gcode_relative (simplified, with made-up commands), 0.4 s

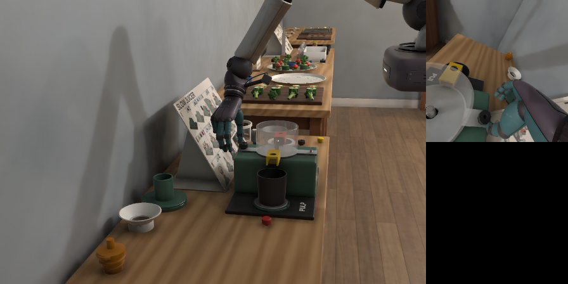R 561 71 146, -13 4 -99, 33 94 0, 57, tips 14 11 124, 23 83 125, 6 83 125, -10 40 66, -21 39 60. Base. Camera 275 1449 603, 23 -92 -30, -97 -24 -3

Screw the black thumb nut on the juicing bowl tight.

G91 G1 X-18.6 Y6.2 Z0.2 A0.0 B0.0 C0.0 S56.1
M100 (thumb) 2.1 0.2 1.0
